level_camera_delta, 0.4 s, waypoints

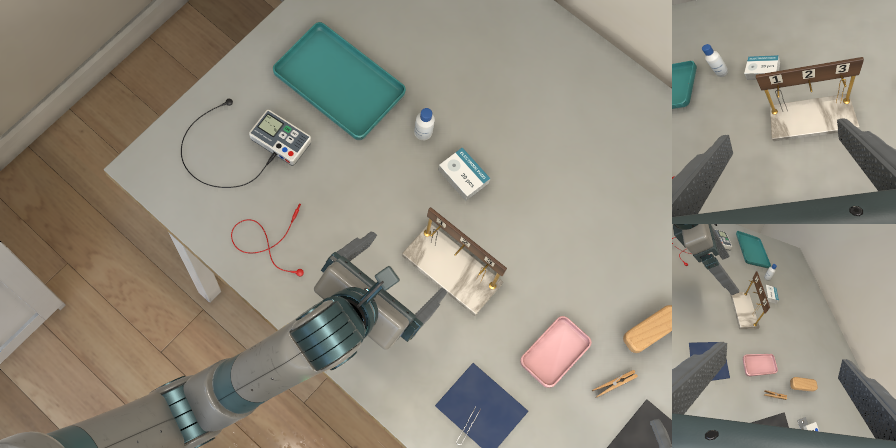R 311 1228 135, -5 56 83, 85 -41 33, 128. L 89 1424 424, 42 72 55, 76 4 -64, 120. Camera 1546, -1 94 33, 100 1 0

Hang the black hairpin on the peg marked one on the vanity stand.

R500500500500500500500 L494491492502500498508
